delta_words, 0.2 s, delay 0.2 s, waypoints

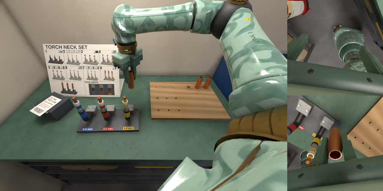R -56 297 414, 1 100 0, 65 0 76, 27. L -408 213 -47, 0 100 0, 77 0 64, 110. Base. Head -40 44. Camera 512, 0 69 72, 100 0 0

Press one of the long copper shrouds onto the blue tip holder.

R left 90 up 20 near 40 tipaway 0 close 27 L left 1 up 1 B500500500 E501500
